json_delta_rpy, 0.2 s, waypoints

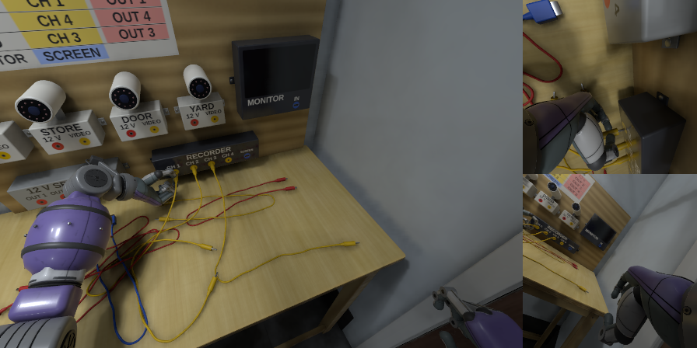R 286 -300 81, 57 5 -82, 82 7 57, 18, tips 17 24 106, 17 70 108, 6 43 75, -10 40 66. L 647 244 68, 70 -71 -7, 2 -8 100, 1, tips 18 -33 107, 19 -54 109, 7 -45 63, -10 -43 56. Base. Head 0 43. Camera 177 0 514, 74 0 -68, 0 -100 0

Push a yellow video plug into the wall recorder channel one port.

{"right": {"position": {"x": 0.2, "y": 0.0, "z": -0.1}, "thumb": {"thumb_x": 0.0, "thumb_y": -0.9, "thumb_z": -0.7}, "index": {"index_x": -0.6, "index_y": 0.1, "index_z": 0.0}, "middle": {"middle_x": 0.0, "middle_y": 0.5, "middle_z": -0.1}, "ring": {"ring_x": 0.0, "ring_y": -0.7, "ring_z": 0.1}}, "left": {"position": {"x": 1.2, "y": 0.4, "z": 0.2}, "rotation": {"roll": 0.0, "pitch": 0.0, "yaw": 0.1}, "grip": 0.00, "thumb": {"thumb_x": 2.0, "thumb_y": -11.0, "thumb_z": -6.5}, "index": {"index_x": 3.0, "index_y": 14.5, "index_z": -11.0}, "middle": {"middle_x": 0.0, "middle_y": -0.1, "middle_z": 0.0}, "ring": {"ring_x": 0.0, "ring_y": 0.4, "ring_z": 0.1}}, "base": {"forward": 0.1, "left": -0.1, "turn_left": 0.0}}
